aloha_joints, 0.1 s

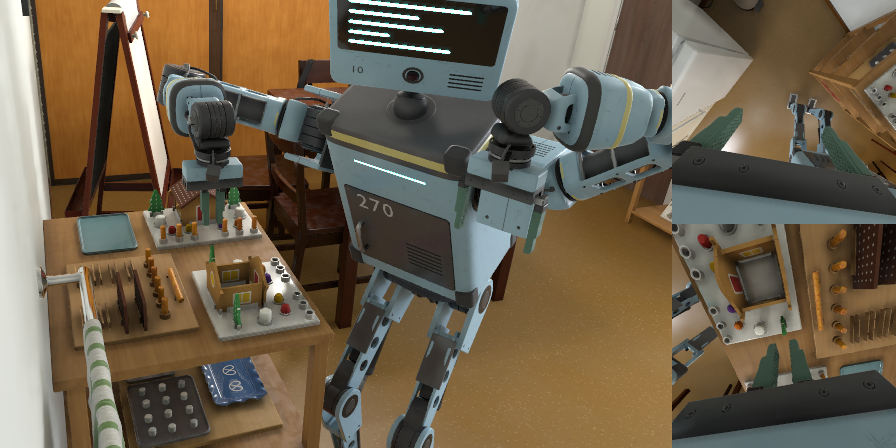R joints 137 61 -98 126 105 -93 5, 395 -263 147, 0 0 -100, 86 -50 0, 17. L joints 23 126 35 126 -44 90 -132, 316 295 289, 0 0 -100, 0 -100 0, 110. Torso joints 416. Base. Camera 1252 622 740, -75 -51 -43, -59 80 8
[0.401, 2.204, 0.606, 2.197, -0.760, 1.565, -2.300, 1.00, 2.397, 1.059, -1.716, 2.197, 1.826, -1.616, 0.084, 0.15, 0.416, 0.000, 0.000, 0.000]

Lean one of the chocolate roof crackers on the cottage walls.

[0.400, 2.200, 0.603, 2.195, -0.764, 1.566, -2.303, 1.00, 2.396, 1.054, -1.716, 2.194, 1.826, -1.616, 0.087, 0.15, 0.416, 0.001, 0.002, -0.007]
